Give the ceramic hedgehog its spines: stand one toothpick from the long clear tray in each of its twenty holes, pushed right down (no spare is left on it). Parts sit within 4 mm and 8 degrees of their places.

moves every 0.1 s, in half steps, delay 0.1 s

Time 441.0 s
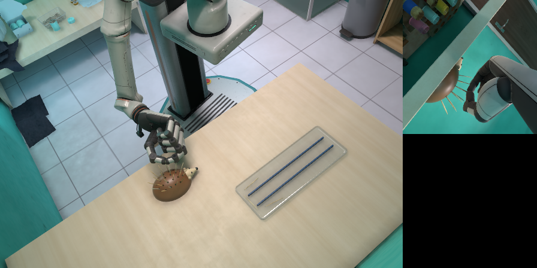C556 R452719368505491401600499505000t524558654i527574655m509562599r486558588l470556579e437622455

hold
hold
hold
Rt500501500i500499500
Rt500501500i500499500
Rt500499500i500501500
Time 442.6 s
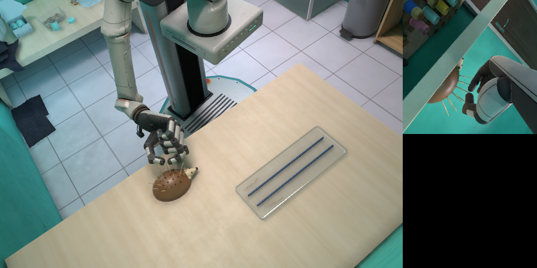C556 R452720368504491401600499505000t524553655i526581657m509562604r486557593l469556583e437622455

R501492503
R500482504
R501472507
R506462507t500494500i499505500
R516454503497498503500t500489500i498511500
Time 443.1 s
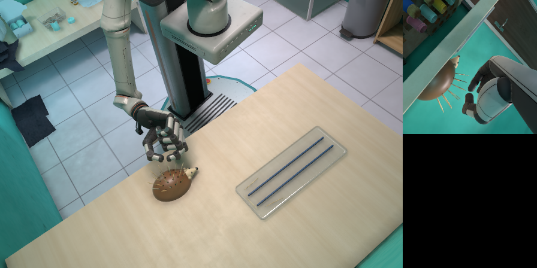C556 R452715369504491401600499504000t524553655i526581657m509562605r486558593l470555585e438619457

R534446498494492504500t500484500i498516500
R557442500494486504500t499483502i498517502
R577448505496482505500t495483511i497517512
R590458510497476505500t495489512
R595468517498472504500t497495508
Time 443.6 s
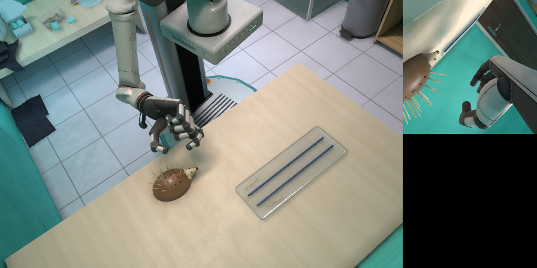C556 R467702370515488402599503515033t521529662i522605665m509562605r486558593l470555585e446608460

R595474524498470504500t501498503
R594480530500468504500
R592484534500466504500
R590486539499464506500
R588490543501464507500
